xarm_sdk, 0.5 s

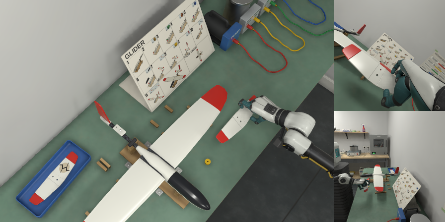R 509 -371 138, 48 11 -87, 85 19 49, 31, tips 16 15 108, 16 78 108, 6 45 63, -10 43 57, -22 42 52. Base. Camera 264 287 1441, 31 -30 -90, -65 -76 3
arm.set_servo_cartesian([509.4, -371.1, 137.9, 150.6, -0.1, 102.6])
arm.set_gripper_position(278)
arm.move_thumb(16.4, 15.2, 108.3)
arm.move_index(16.1, 78.1, 108.1)
arm.move_middle(6.2, 45.1, 63.1)
arm.move_ring(-10.5, 43.1, 56.8)
arm.move_little(-22.0, 41.7, 51.9)
base.move(0.0, 0.0, 0.0)

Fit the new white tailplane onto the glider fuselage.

arm.set_servo_cartesian([509.6, -371.4, 188.8, 145.3, -0.2, 102.7])
arm.set_gripper_position(140)
arm.move_thumb(17.0, 27.1, 105.5)
arm.move_index(17.8, 66.1, 104.8)
arm.move_middle(6.2, 45.2, 63.0)
arm.move_ring(-10.6, 43.3, 56.5)
arm.move_little(-21.7, 41.6, 51.9)
base.move(0.1, 0.0, 0.0)
